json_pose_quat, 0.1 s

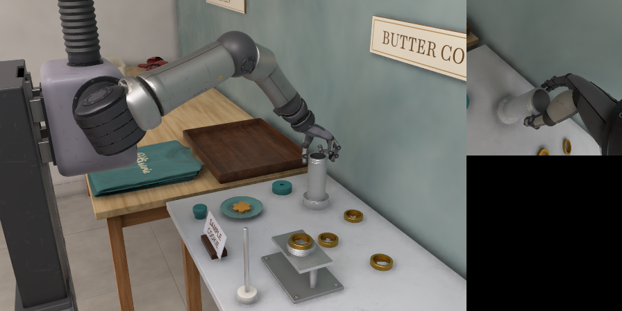R 622 60 942, 0 0 -100, 99 -14 0, 65, tips 12 0 104, 20 78 106, 6 78 105, -8 34 55. Base. Camera -6 -982 1488, 31 86 -40, 93 -36 -3
{"arm": {"position": [0.622, 0.060, 0.942], "rotation": [0.000, -0.756, -0.654, 0.002], "gripper": 0.065, "thumb": [0.012, 0.000, 0.104], "index": [0.020, 0.078, 0.106], "middle": [0.006, 0.078, 0.105], "ring": [-0.008, 0.034, 0.055]}, "base": [0.000, 0.000, 0.000]}

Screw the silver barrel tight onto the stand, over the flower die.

{"arm": {"position": [0.622, 0.061, 0.942], "gripper": 0.061, "thumb": [0.012, 0.004, 0.104], "index": [0.020, 0.076, 0.105], "middle": [0.006, 0.074, 0.105]}}
